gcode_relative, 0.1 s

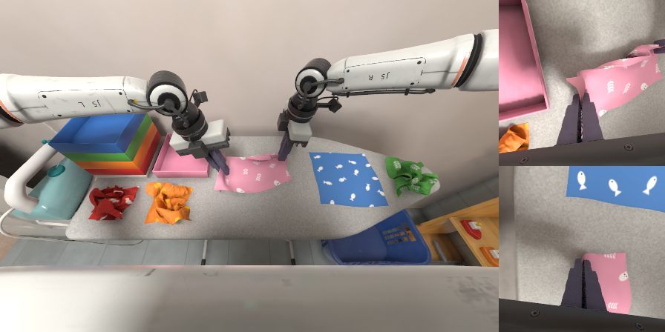R 488 -108 911, 0 9 -100, -100 0 0, 2. L 420 77 927, 0 -27 -96, 0 -96 27, 3. Base. Head 0 55. Camera 142 0 1346, 57 0 -82, 0 -100 0

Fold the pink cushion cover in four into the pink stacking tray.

T1 G91 G1 X0.2 Y-4.8 Z0.6 A0.0 B0.0 C0.0 S0.0
T2 G91 G1 X0.0 Y0.0 Z0.0 A0.0 B0.0 C0.0 S1.9
